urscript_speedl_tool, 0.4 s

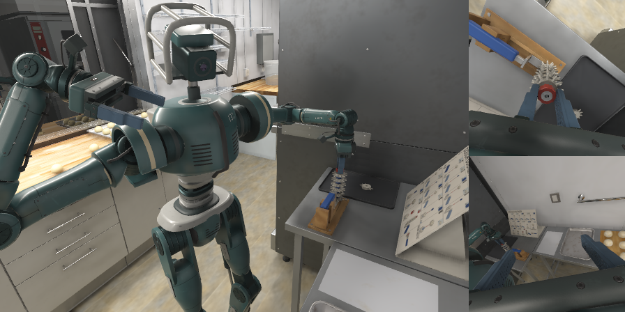R -171 124 510, 93 37 -5, -9 9 -99, 110. L 398 512 969, 0 100 0, 22 0 98, 28. Base. Camera 677, -2 41 91, 100 5 0

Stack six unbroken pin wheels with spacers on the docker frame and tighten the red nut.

speedl(in_tool([0.000, 0.000, 0.000, 0.00, 0.00, 0.00]), a=5) # right
rq_move(0) # right
speedl(in_tool([0.000, 0.000, 0.000, 0.00, -0.01, 0.01]), a=5) # left
rq_move(151) # left
set_base([0.000, 0.000, 0.000])
